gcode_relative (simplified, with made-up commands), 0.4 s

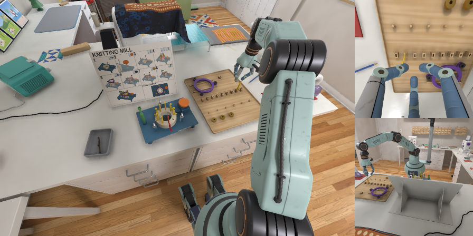R 539 -329 127, 0 1 -100, 47 88 1, 26, tips 0 -21 147, 18 11 146, -18 11 146. Camera 50 189 642, 53 -16 -83, -30 -96 0

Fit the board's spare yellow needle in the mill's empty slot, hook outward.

G91 G1 X2.4 Y-24.8 Z-2.7 A0.1 B0.3 C0.0 S26.4
